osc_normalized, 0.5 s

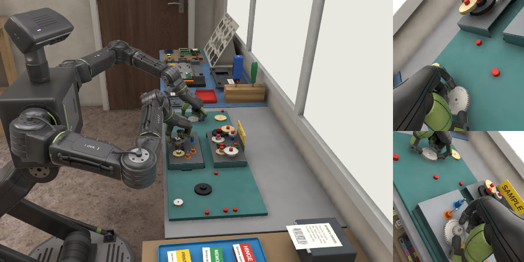R 460 23 47, 0 0 -100, 87 50 0, 12, tips 17 28 106, 18 66 108, 6 43 70, -10 41 61, -22 40 55. L 537 252 9, 0 0 -100, -94 33 0, 28, tips 16 -18 107, 16 -76 108, 6 -45 63, -10 -43 56, -22 -42 51. Base. Camera 401 -1081 715, 10 87 -49, 99 -10 2

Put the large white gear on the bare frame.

[0.035, -0.151, 0.185, -0.005, 0.003, 0.149, 0.65, -0.006, -0.027, 0.003, -0.007, 0.025, -0.004, 0.000, 0.001, 0.011, 0.000, 0.000, 0.008, -0.004, 0.001, 0.006, -0.032, -0.191, 0.202, -0.002, -0.002, 0.175, 0.75, 0.000, 0.000, 0.000, 0.000, 0.000, 0.000, 0.000, 0.000, 0.000, 0.000, 0.000, 0.000, 0.000, 0.000, 0.000, 0.000, 0.000, 0.000]
